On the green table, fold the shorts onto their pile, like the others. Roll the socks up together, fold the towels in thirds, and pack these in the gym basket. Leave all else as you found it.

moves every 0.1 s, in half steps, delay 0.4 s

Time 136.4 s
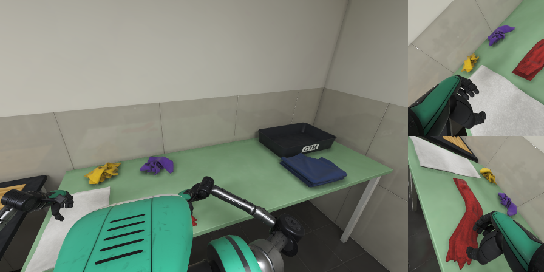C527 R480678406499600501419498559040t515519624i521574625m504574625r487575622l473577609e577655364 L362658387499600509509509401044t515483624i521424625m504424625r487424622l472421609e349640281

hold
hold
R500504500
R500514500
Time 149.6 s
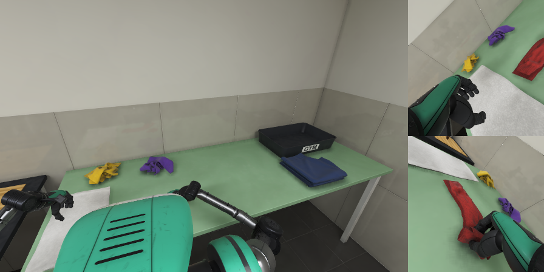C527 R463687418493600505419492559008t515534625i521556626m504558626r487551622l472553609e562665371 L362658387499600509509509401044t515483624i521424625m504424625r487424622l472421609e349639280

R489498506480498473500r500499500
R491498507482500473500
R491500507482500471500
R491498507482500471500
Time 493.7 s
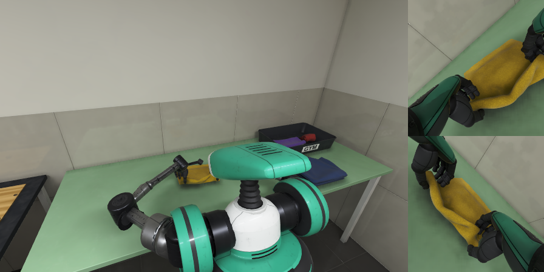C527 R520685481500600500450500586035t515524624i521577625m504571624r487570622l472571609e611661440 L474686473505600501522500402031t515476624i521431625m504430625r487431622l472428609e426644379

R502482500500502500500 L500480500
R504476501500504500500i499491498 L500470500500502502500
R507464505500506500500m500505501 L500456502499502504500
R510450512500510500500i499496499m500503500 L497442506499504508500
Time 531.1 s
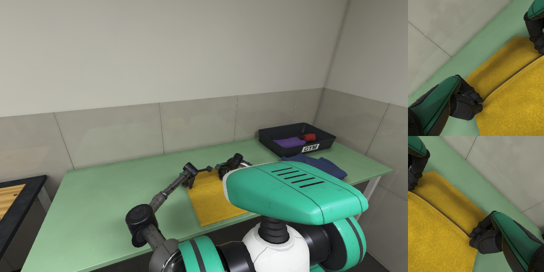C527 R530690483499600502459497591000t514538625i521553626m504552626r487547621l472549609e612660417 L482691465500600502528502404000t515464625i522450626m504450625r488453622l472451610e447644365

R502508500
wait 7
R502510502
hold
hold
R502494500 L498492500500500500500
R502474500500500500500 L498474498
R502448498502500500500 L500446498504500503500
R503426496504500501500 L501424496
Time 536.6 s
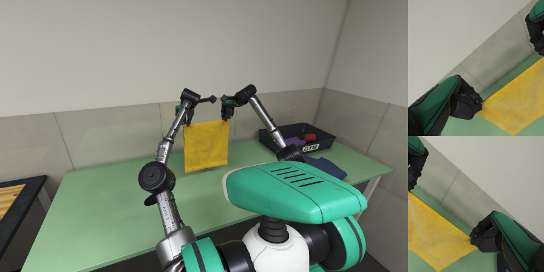C527 R530592485491598520460478589000t514541625i522553626m504553626r487547621l472549609e593610419 L481592467494597521528522407000t514463624i521450626m504450625r488453622l472451610e465600370

hold
hold
hold
hold
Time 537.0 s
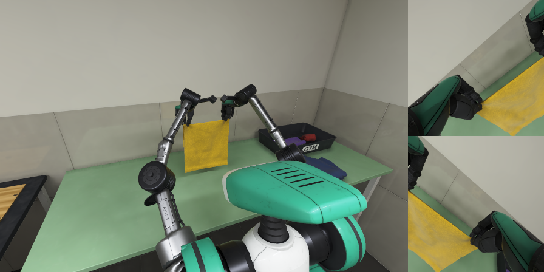C527 R530592485491598520460478589000t514541625i522553626m504553626r487547621l472549609e593610419 L482592467494597521528522407000t514463624i521450626m504450625r488453622l472451610e465600370

hold
hold
hold
hold
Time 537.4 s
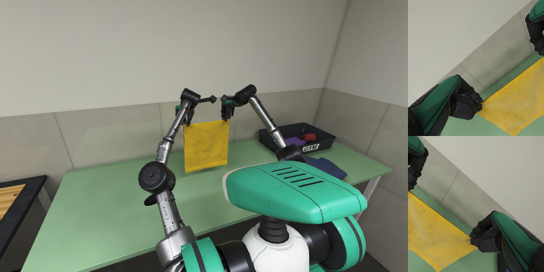C527 R530592485491598520460478589000t514541625i522553626m504553626r487547621l472549609e593610419 L482592467494597521528522407000t514463624i521449626m504450625r488453622l472451610e465600370

hold
hold
hold
B500497500
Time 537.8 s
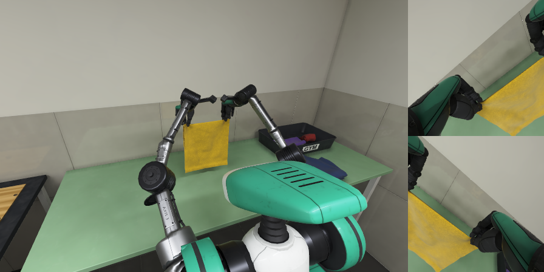C527 R530592485491598520460478589000t514541625i522553626m504553626r487547621l472549609e593610419 L482592467494597521528522407000t514463624i521449626m504450625r488453622l472451610e465600370

B501492500
B502486500
B504479500
B504473500
B505467500
B506462500
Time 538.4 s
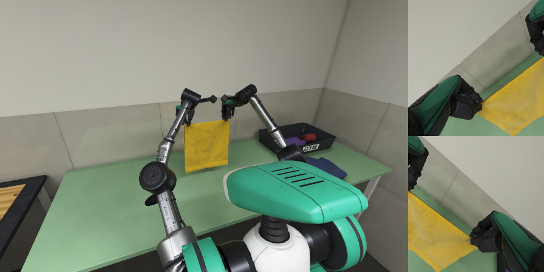C527 R531592486491598520459478589000t514541625i522553626m504553626r487547621l472549609e594610420 L483592468494597522528522407000t514463624i521450626m504450625r488453622l472451610e466600370

B508456501
B508452501
B508447500
R504500501 B509442500
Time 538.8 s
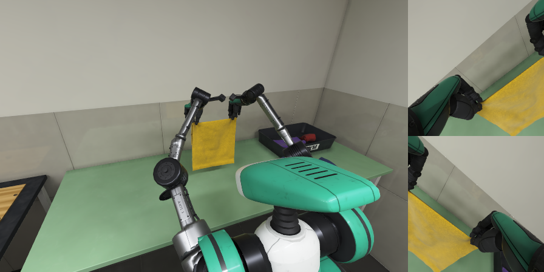C527 R542592492491598520460478589000t514541625i522553626m504553626r487547621l472549609e603610425 L493592474494597521528522407000t514463624i521449626m504450625r488453622l472451610e475600375

B510437500
B511434500
B511431500
B511428501
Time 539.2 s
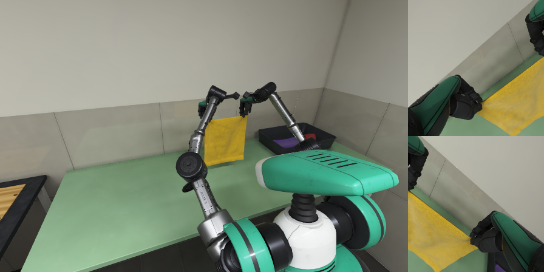C527 R559592502491598520459478589000t514541625i522553626m504553626r487547621l472549609e620610435 L511592484494597521528522407000t514463624i521449626m504450625r488453622l472451610e492600385

B512426501
B512424500
B512422500
B512421500
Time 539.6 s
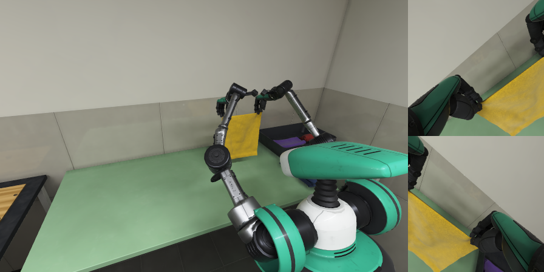C527 R583592515491598520459478589000t514541625i522553626m504553626r487547621l472549609e643610448 L535592497494597521528522407000t514463624i521449626m504450625r488453622l472451610e515600398

B513422500
B513422500
B513422501
B512423501
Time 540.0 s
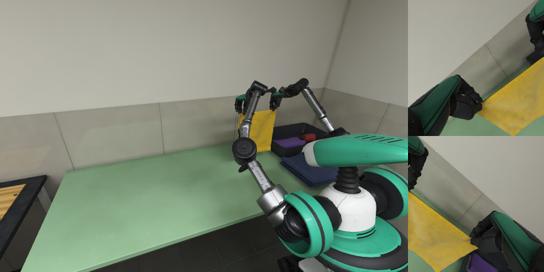C527 R610592530491598520459478589000t514541625i522553626m504553626r487547621l472549609e670610463 L562592512494597521528522407000t514463624i521449626m504450625r488453622l472451610e542600413

B512425500
B511427500
B511430500
B511433501
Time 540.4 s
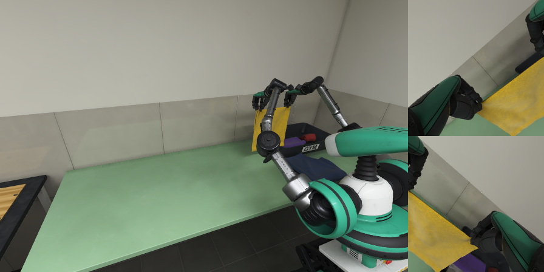C527 R638592546491598520459478589000t514541625i522553626m504553626r487547621l472549609e698610479 L590592528494597521528522407000t514463624i521449626m504450625r488453622l472451610e570600428

B511437500
B509441500
B508445500
B508449501
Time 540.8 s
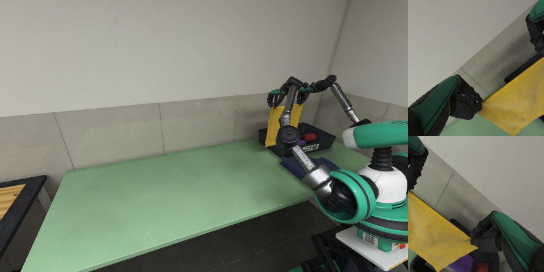C527 R664592561491598520459478589000t514541625i522553626m504553626r487547621l472549609e724610493 L616592542494597521528522407000t514463624i521449626m504450625r488453622l472451610e596600443

B508455500
B507460500
B505466500
B504471500
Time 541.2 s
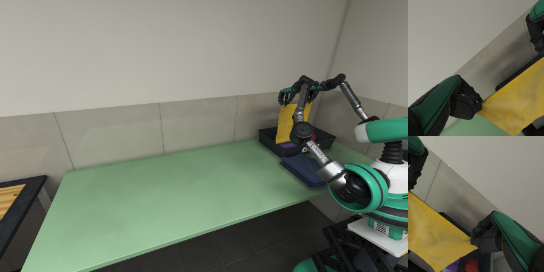C527 R685592572491598520459478589000t514541625i522553626m504553626r487547621l472549609e746610506 L636592554494597521528522407000t514463624i521449626m504450625r488453622l472451610e618600455

B503478500
B503484500
B502490500
hold
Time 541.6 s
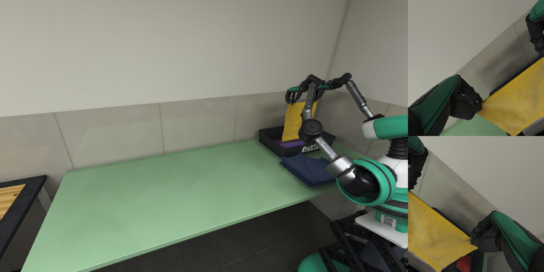C527 R699592581490598520459478589000t514541625i522553626m504553626r487547621l472549609e760610514 L650592562493598521528522407000t514463624i521449626m504450625r488453622l472451610e632600463

hold
hold
hold
hold
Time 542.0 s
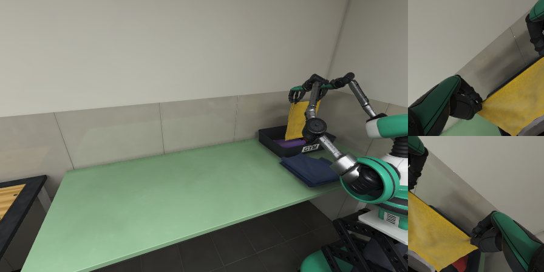C527 R704592583490598520459478589000t514541625i522553626m504553626r487547621l472549609e767610518 L656592565493597521528522407000t514463624i521449626m504450625r488453622l472451610e639600467

hold
hold
hold
hold
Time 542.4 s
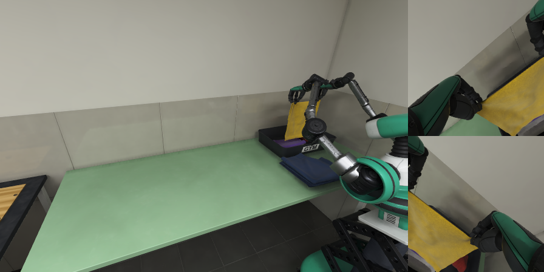C527 R703592583491598520459478588000t514541625i522553626m504553626r487547621l472549609e767610518 L655592565494597521528522407000t514463624i521449626m504450625r488453622l472451610e639600467

hold
hold
hold
hold
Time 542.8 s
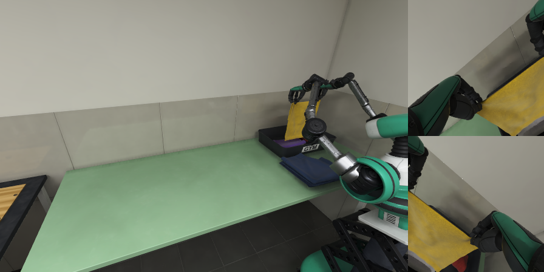C527 R704592583491598520459478589000t514541625i522553626m504553626r487547621l472549609e767610518 L655592565494597521528522407000t514463624i521449626m504450625r488453622l472451610e639600467

hold
hold
hold
hold
